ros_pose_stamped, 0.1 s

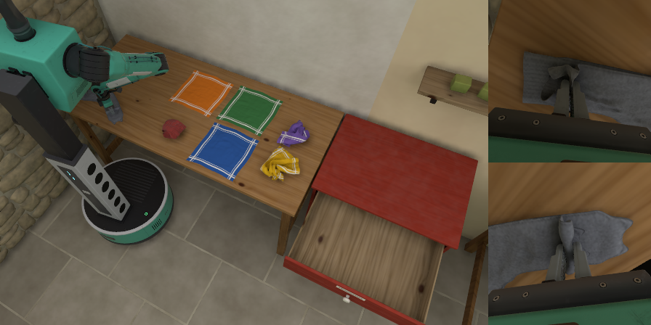R 262 30 816, -1 0 -100, -66 -75 0, 12. L 335 261 817, 1 0 -100, 24 -97 0, 3. Base. Camera -707 -1181 2385, 48 20 -85, 33 -94 -4
right_pose: {position: {x: 0.2620, y: 0.0301, z: 0.8164}, orientation: {x: -0.937, y: 0.350, z: 0.005, w: 0.001}}
right_gripper: {position: 0.0125}
left_pose: {position: {x: 0.3350, y: 0.2605, z: 0.8168}, orientation: {x: 0.993, y: 0.119, z: 0.003, w: 0.001}}
left_gripper: {position: 0.0032}
base: {forward: 0.0000, left: 0.0000, turn_left: 0.000}

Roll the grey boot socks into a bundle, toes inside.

right_pose: {position: {x: 0.2582, y: 0.0260, z: 0.8148}, orientation: {x: -0.937, y: 0.350, z: 0.005, w: -0.001}}
right_gripper: {position: 0.0437}
left_pose: {position: {x: 0.3334, y: 0.2652, z: 0.8161}, orientation: {x: 0.993, y: 0.119, z: 0.003, w: 0.001}}
left_gripper: {position: 0.0192}
base: {forward: 0.0000, left: 0.0001, turn_left: 0.000}
